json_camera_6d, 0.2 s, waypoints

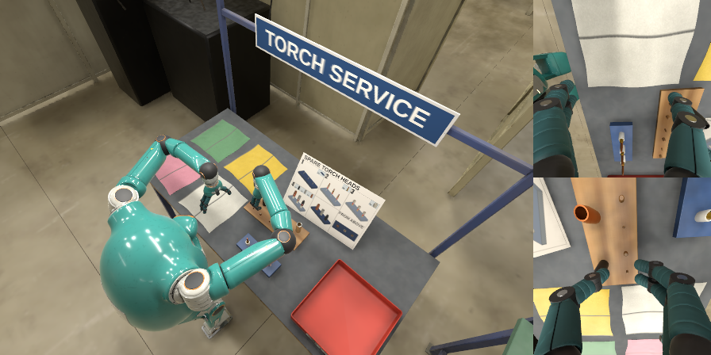R -22 120 1377, 0 58 81, -71 58 -41, 34, tips 0 -27 146, 12 25 146, -12 25 147. L -237 111 1366, -1 59 81, 77 -52 38, 126, tips 0 75 145, 12 -74 147, -12 -74 147. Base. Camera 2166, 0 -58 -82
{"right": {"position": [-0.022, 0.120, 1.377], "rotation": [0.707, 0.576, -0.409, -0.707, 0.575, -0.412], "gripper": 0.034, "thumb": [0.000, -0.027, 0.146], "index": [0.012, 0.025, 0.146], "middle": [-0.012, 0.025, 0.147]}, "left": {"position": [-0.237, 0.111, 1.366], "rotation": [-0.643, -0.620, 0.450, 0.766, -0.516, 0.383], "gripper": 0.126, "thumb": [0.000, 0.075, 0.145], "index": [0.012, -0.074, 0.147], "middle": [-0.012, -0.074, 0.147]}, "base": [0.000, 0.000, 0.000]}

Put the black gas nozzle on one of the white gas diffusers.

{"right": {"position": [-0.014, 0.099, 1.394], "rotation": [0.707, 0.577, -0.409, -0.707, 0.579, -0.407], "gripper": 0.035, "thumb": [0.000, -0.027, 0.146], "index": [0.012, 0.025, 0.146], "middle": [-0.012, 0.026, 0.146]}, "left": {"position": [-0.237, 0.111, 1.366], "rotation": [-0.643, -0.619, 0.451, 0.766, -0.516, 0.383], "gripper": 0.126, "thumb": [0.000, 0.075, 0.145], "index": [0.012, -0.074, 0.147], "middle": [-0.012, -0.074, 0.147]}, "base": [0.000, 0.000, 0.000]}
